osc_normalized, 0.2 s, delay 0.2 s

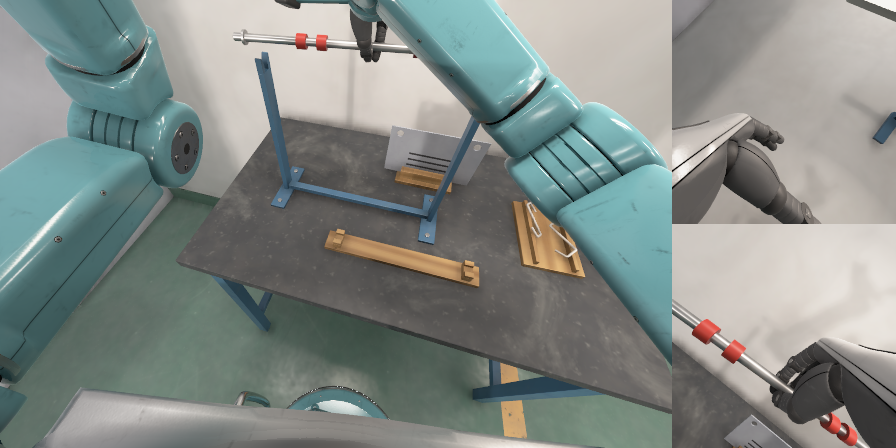R 638 -2 1115, 32 -3 -95, 93 -19 32, 0, tips 15 45 121, 23 53 123, 3 50 124. L 521 91 1437, 63 -78 2, -75 -62 -22, 96, tips 15 12 123, 21 -106 124, 4 -106 125. Base. Camera 159 7 1307, 58 5 -81, 9 -100 0

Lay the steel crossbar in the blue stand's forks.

[-0.003, 0.003, -0.092, -0.001, 0.005, -0.057, 1.00, 0.000, 0.000, 0.000, 0.000, 0.000, 0.000, 0.000, 0.000, 0.000, 0.000, 0.000, 0.000, 0.000, 0.000, 0.000, -1.00, 0.000, 0.000, 0.000, 0.000, 0.000, 0.000, 0.000, 0.000, 0.000, 0.000, 0.000, 0.000]
